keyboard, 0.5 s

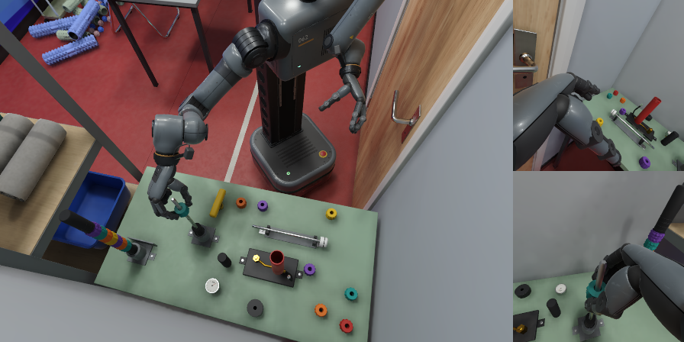R -271 772 285, 33 88 -34, -73 1 -68, 31, tips 17 20 124, 25 67 125, 6 68 124, -14 43 56. L 191 786 575, -61 50 -62, -70 3 71, 96, tips 17 13 122, 29 -106 123, 6 -107 125, -18 -107 121. Base. Camera 1051, -7 89 45, 100 8 0

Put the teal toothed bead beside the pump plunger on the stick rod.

R> f97 x15
